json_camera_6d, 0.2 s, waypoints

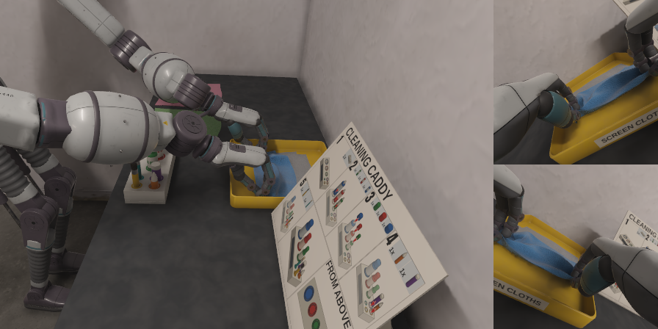R 33 64 975, 30 79 53, 95 -26 -14, 0, tips 22 52 151, 28 70 154, 6 57 150. L 23 -45 1143, 29 80 52, -96 26 13, 0, tips 23 -58 151, 29 -77 153, 6 -66 154. Base. Camera 611, 6 -84 -54
{"right": {"position": [0.033, 0.064, 0.975], "rotation": [-0.027, -0.552, 0.833, 0.955, -0.261, -0.142], "gripper": 0.000, "thumb": [0.022, 0.052, 0.151], "index": [0.028, 0.070, 0.154], "middle": [0.006, 0.057, 0.150]}, "left": {"position": [0.023, -0.045, 1.143], "rotation": [0.029, 0.539, -0.842, -0.956, 0.260, 0.134], "gripper": 0.000, "thumb": [0.023, -0.058, 0.151], "index": [0.029, -0.077, 0.153], "middle": [0.006, -0.066, 0.154]}, "base": [0.000, 0.000, 0.000]}

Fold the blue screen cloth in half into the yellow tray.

{"right": {"position": [0.049, 0.048, 0.964], "rotation": [-0.029, -0.550, 0.835, 0.956, -0.259, -0.138], "gripper": 0.000, "thumb": [0.025, 0.076, 0.141], "index": [0.029, 0.052, 0.147], "middle": [0.007, 0.056, 0.149]}, "left": {"position": [0.039, -0.061, 1.132], "rotation": [0.035, 0.538, -0.842, -0.959, 0.256, 0.123], "gripper": 0.000, "thumb": [0.026, -0.082, 0.139], "index": [0.029, -0.064, 0.149], "middle": [0.007, -0.057, 0.149]}, "base": [0.000, 0.000, 0.000]}
